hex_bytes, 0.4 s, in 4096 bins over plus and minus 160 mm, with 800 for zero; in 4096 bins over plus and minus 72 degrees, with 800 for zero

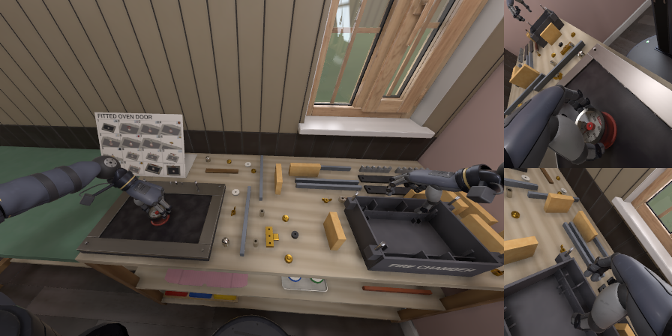R 462 414 312, 0 100 0, -45 0 89, 63, tips 15 8 124, 23 86 126, 6 86 125, -10 40 66, -21 39 60. L -350 540 352, 0 100 1, -98 0 19, 52, tips 16 -11 124, 24 -78 125, 6 -78 125, -10 -43 56, -22 -42 51. Base. Head 8 42. Camera 600, 0 67 74, 100 0 0

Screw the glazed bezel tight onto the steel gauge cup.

8008008008008008005728008008008008008008008008008008008008008008008197FC7FC8037FDCE59FF7EC802800800800800800800800800800800800800800800800800800800
